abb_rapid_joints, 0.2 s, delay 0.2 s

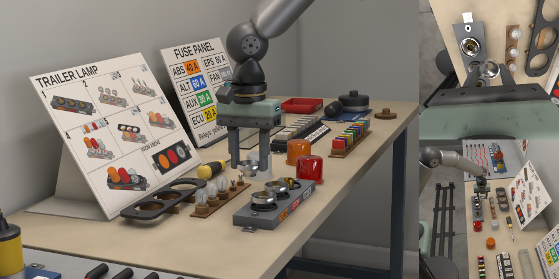R joints 69 33 9 101 -7 46 -57, 281 -467 90, 0 -1 -100, 1 -100 1, 46. Torso joints 489. Camera 1404 18 425, -87 -44 -23, -44 90 -4
MoveAbsJ [69.1,33.4,8.7,101.0,-7.3,45.9,-57.5], vmax, fine, tool0;
g_MoveTo 46.1;
Set_torso [488.6];

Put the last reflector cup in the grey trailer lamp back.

MoveAbsJ [75.9,27.2,7.9,114.7,-6.6,38.4,-64.4], vmax, fine, tool0;
g_MoveTo 41.1;
